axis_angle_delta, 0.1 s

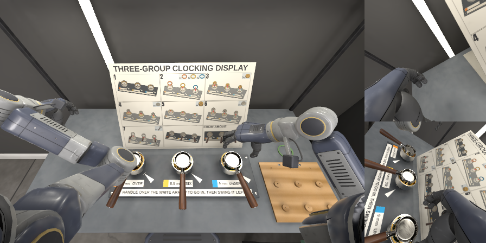R 354 -201 165, -1 0 -100, 45 89 0, 80, tips 15 -1 125, 24 94 125, 7 94 125, -10 40 66, -22 39 59. L 454 419 196, 0 0 -100, -99 -17 0, 81, tips 15 1 124, 24 -95 125, 6 -95 125, -10 -40 66, -22 -39 59. Base. Head 0 53. Camera 107 0 658, 60 0 -80, 0 -100 0

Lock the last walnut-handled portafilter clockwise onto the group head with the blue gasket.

done
